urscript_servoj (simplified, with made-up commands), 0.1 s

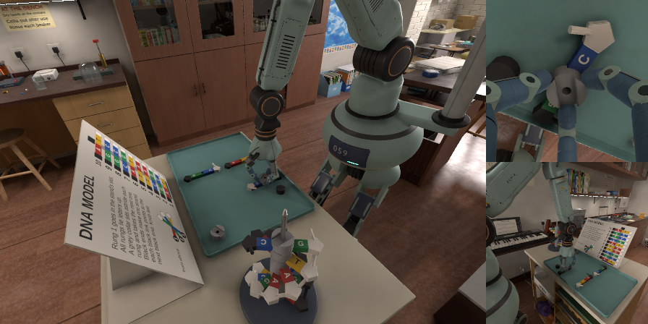R joints 16 29 126 11 15 78, 340 -109 33, 0 0 -100, -24 -97 0, 31, tips 0 -24 146, 21 11 146, -20 12 146. Torso joints 215. Base. Camera 754 290 520, -51 -62 -60, -75 66 -5
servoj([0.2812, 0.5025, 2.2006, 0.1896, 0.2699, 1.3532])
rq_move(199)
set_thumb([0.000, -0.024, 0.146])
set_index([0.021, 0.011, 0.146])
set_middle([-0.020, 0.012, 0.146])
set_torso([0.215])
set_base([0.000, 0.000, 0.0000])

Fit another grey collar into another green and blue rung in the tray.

set_thumb([0.000, -0.026, 0.146])
set_index([0.022, 0.011, 0.146])
set_middle([-0.021, 0.012, 0.146])
